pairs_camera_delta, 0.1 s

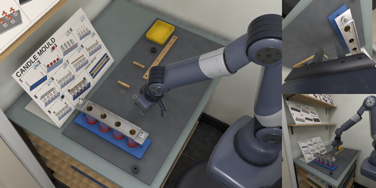R 21 50 1149, -16 42 89, -72 56 -40, 40. Base. Camera 1166, 1 -56 -83

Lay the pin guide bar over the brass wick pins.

position x=+10 y=-41 z=+24 rotation rx=-0.6 ry=+5.9 rz=+6.9 | base forward=+0 left=+0 turn_left=+0.0
